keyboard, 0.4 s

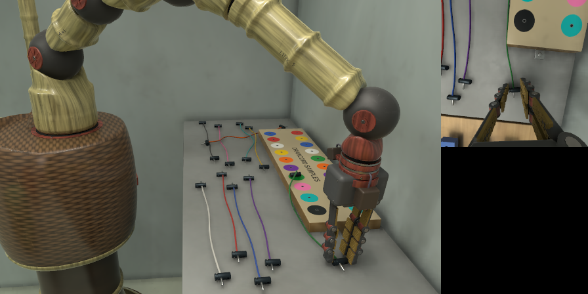R 224 447 587, -3 100 9, 97 1 23, 28. Base. Camera 475, 0 37 93, 100 0 0

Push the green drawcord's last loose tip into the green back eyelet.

> d1 r12 s3 i8 j2 x2
